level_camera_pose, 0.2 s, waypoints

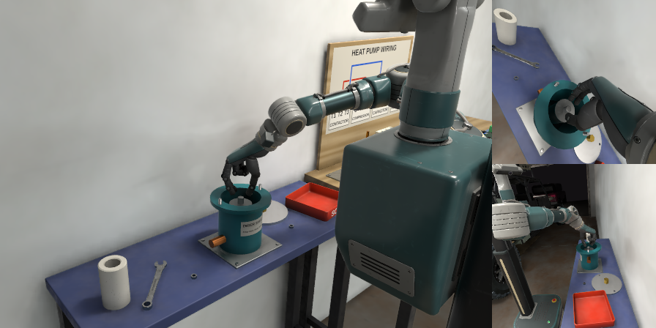R -1 466 976, 1 100 -1, -95 1 31, 25, tips 15 27 124, 24 67 125, 6 67 125, -10 40 66, -22 39 59. Camera 1407, 1 38 93, 100 -2 0
R500617494501600499405501531025t500500500i500500500m500500500r500500500l500500500

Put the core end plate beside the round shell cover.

R499620494501600499405501531026r500500499
